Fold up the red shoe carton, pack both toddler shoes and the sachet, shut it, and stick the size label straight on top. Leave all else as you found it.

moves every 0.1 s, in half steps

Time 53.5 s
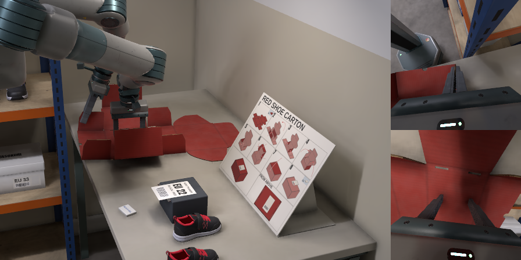C525 R447725702497599511403500474080e470620621 L399714728462592490474500597003e437592675

L579446519500498494500
L585458520500496496506
L593472522
L595488522
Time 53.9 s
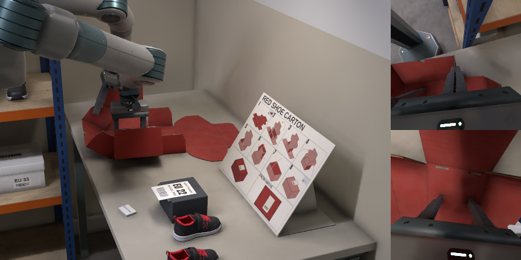C525 R447725702497599511403500475080e470620621 L412706732462592490475500597003e437589674

L595506522
L591524522
L583538519
L571550517502500494500
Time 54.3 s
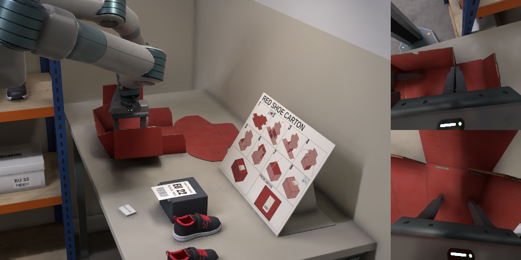C525 R447725702497599512403500475080e470621621 L426707736462592489474501596003e435594677

L553548512
L532538506
L512522501e493512516
hold
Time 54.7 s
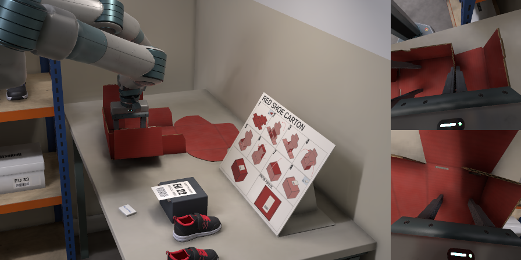C525 R447725702497599512403500475080e470621620 L433712738462592490474500597003e433600680

hold
hold
L498506498500500496530
L498500498500500494500
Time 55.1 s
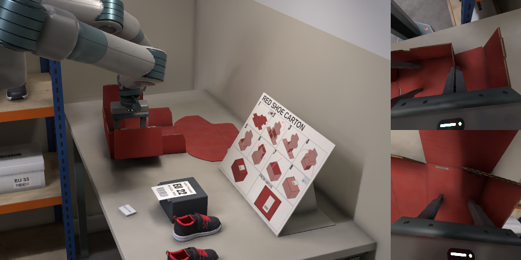C525 R447725702497599512403500475080e470621620 L433712738463592490474500597004e433599681

L498486498503498478500
L500462500508498462500
L502446500514500447500
L506436500516500439500
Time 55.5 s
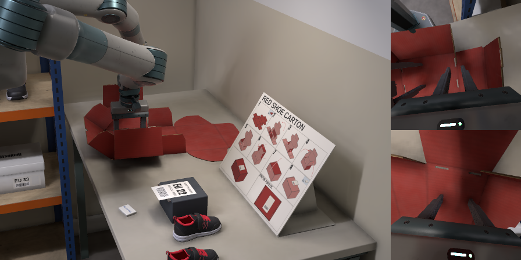C525 R447725702497599512403500475080e470621620 L434708738480598493474502596032e436587678

L535436510518502437500
L575440521518502439500
L614452532517502447500e486436533
L636464535513502459500
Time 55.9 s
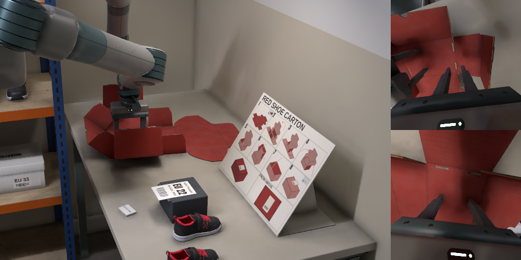C525 R447725702497599512403500475080e470621620 L444699740516599503475501597032e436568682

L642484539508502472500
L638504539503502484500
L628528540500500494500
L618548542500500502500
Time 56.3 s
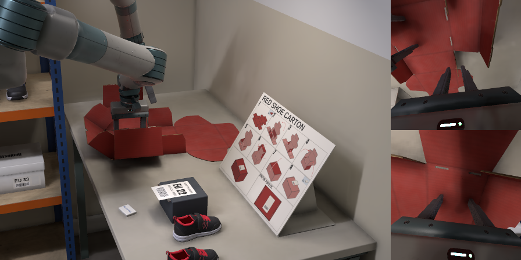C525 R447725702497599512403500475080e470620620 L464697746528596506476501597032e435572685

L590562532500500506500e485628517
L553568514e485616509
L522570495
L505572486
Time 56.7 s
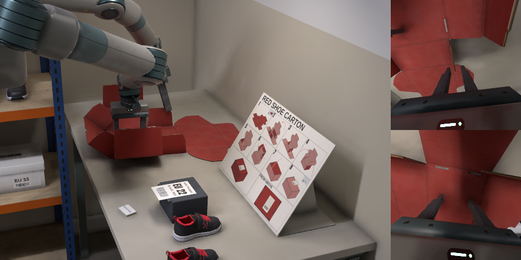C525 R447725702497599512403500475080e470620620 L479708751525597506476500597032e433590686

L501558488
L498536494
hold
hold
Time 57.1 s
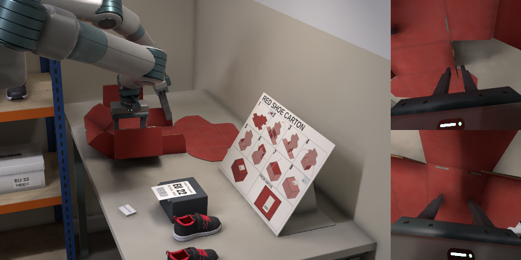C525 R447725702497599512403500475080e470620620 L479716750525597506476500597032e431597687

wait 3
L498500498
hold
hold
L498498498500500500497
hold
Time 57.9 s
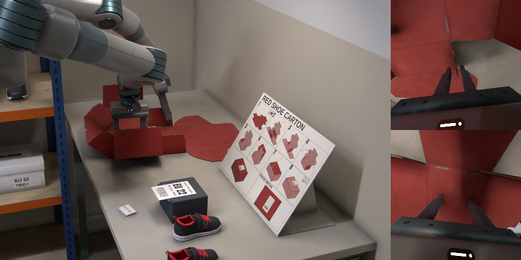C525 R447725702497599512403500475080e470621620 L479716750525597506476500597029e431597687

L498498498500500500497
hold
L498500500500500500497
hold
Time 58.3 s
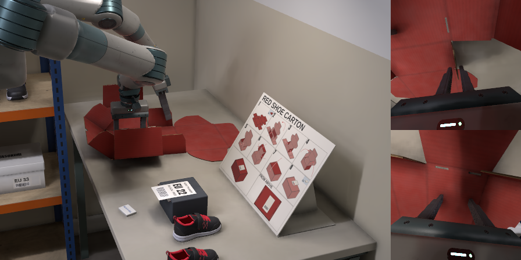C525 R447725702497599512403500475080e470621620 L479716750525597506476500597023e431597687

L498498500500500500497
hold
L500498498500500500497
hold
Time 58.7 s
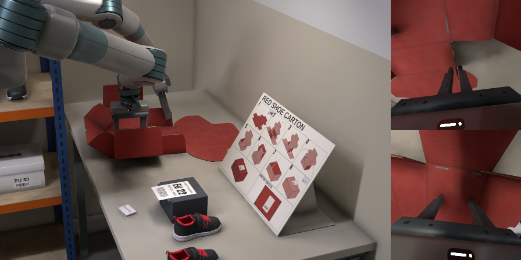C525 R447725702497599512403500475080e470621620 L479716750525597506476500597017e431597687

L500500498500500500497
hold
L498498500500500500497
hold
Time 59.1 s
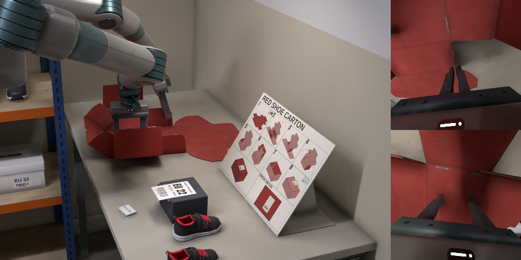C525 R447725702497599512403500475080e470621620 L479716750525597506476500597011e431597687

L498498500500500500497
hold
L498500498500500500497
hold
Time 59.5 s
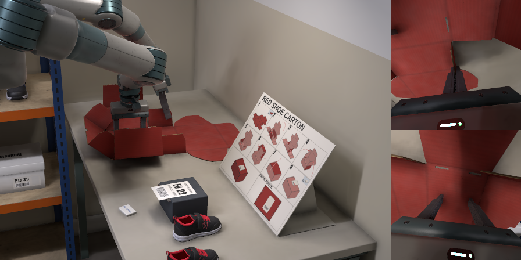C525 R447725702497599512403500474080e470621620 L479716749525597506476500597002e431597687

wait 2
L488488497
L470466492
L449448485
L431438479500500502506
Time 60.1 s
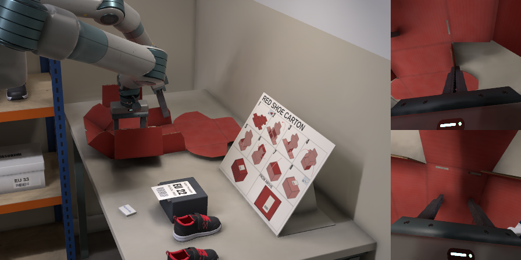C525 R447725702497599511404500473080e470620620 L476713749527596507475500597003e433591685

L421444475
L416458472
L412474472
L408490472
